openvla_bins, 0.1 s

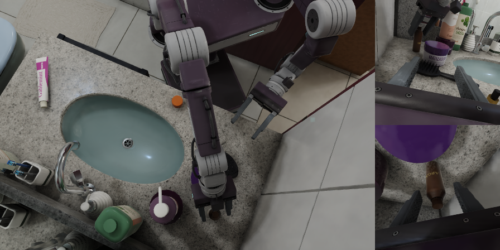R 83 259 882, 11 68 72, 97 -22 6, 64. L 181 9 951, -63 77 -9, -77 -61 15, 70. Camera 1005, 0 -24 -97

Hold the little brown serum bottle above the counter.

128 128 129 128 128 128 55 128 128 128 128 128 128 162
